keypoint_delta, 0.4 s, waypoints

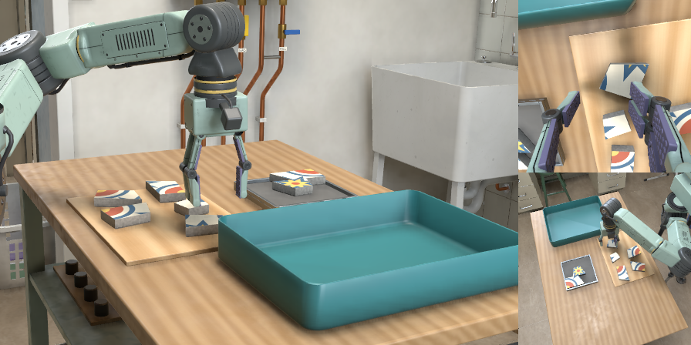R -55 344 1131, 3 100 2, -93 3 -36, 65. Base. Camera 409, 1 27 96, 100 -3 0

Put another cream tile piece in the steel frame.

R485508479498502476488497514 B499500500
